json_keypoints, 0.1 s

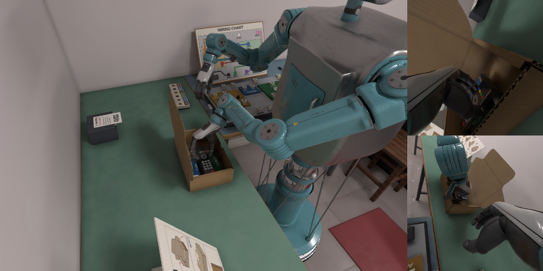R 381 -291 154, 0 0 -100, 71 71 0, 40, tips 15 20 124, 21 74 125, 4 75 125. L 447 -49 35, 6 40 -92, -99 -7 -10, 36, tips 12 -19 124, 21 -70 125, 4 -71 125. Base. Camera 600 581 728, -18 -72 -67, -97 23 1
{"right": {"points": [380.8, -290.7, 274.0, 359.9, -311.8, 154.0, 402.1, -269.6, 154.0], "thumb": [15.1, 19.8, 124.1], "index": [20.6, 74.4, 125.2], "middle": [4.0, 74.6, 125.0]}, "left": {"points": [439.9, -96.8, 144.5, 419.1, -51.2, 31.8, 475.1, -47.2, 37.2], "thumb": [12.1, -19.1, 124.1], "index": [21.0, -69.8, 125.4], "middle": [4.0, -71.0, 125.3]}, "base": [0.0, 0.0, 0.000]}

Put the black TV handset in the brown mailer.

{"right": {"points": [380.6, -290.3, 273.6, 359.5, -311.6, 153.6, 402.0, -269.2, 153.6], "thumb": [15.7, 19.4, 123.7], "index": [21.1, 75.2, 124.9], "middle": [4.0, 74.7, 124.9]}, "left": {"points": [439.8, -96.6, 143.6, 417.9, -51.1, 30.9, 475.9, -47.0, 36.5], "thumb": [12.0, -17.5, 124.2], "index": [21.1, -71.7, 125.6], "middle": [3.9, -72.8, 125.5]}, "base": [-0.1, 0.0, 0.000]}
